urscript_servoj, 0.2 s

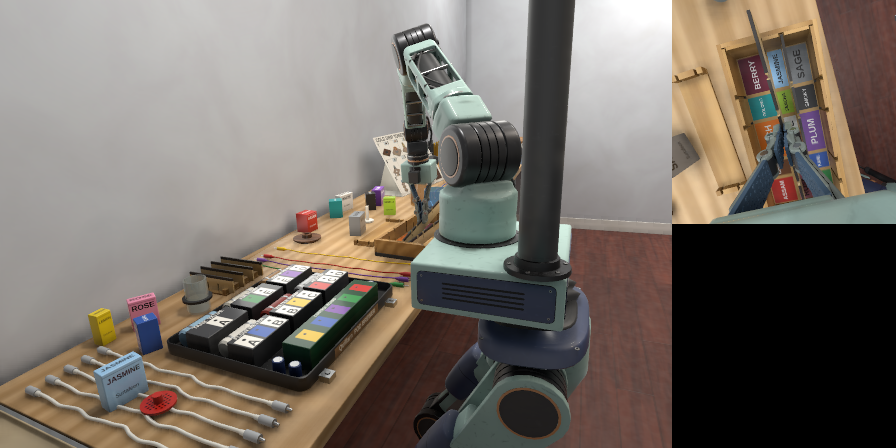R joints 50 52 -18 81 15 44 22, 304 -551 837, -1 -13 -99, -100 5 1, 3. Torso joints 343. Base. Camera -122 798 1235, 46 -84 -28, -88 -46 -7
servoj([0.8756, 0.9074, -0.3184, 1.4100, 0.2576, 0.7593, 0.3814])
rq_move(250)
set_torso([0.343])
set_base([0.000, 0.000, 0.0000])

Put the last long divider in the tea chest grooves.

servoj([0.8719, 0.8852, -0.3243, 1.4107, 0.2527, 0.7805, 0.3833])
rq_move(255)
set_base([0.000, 0.000, -0.0005])
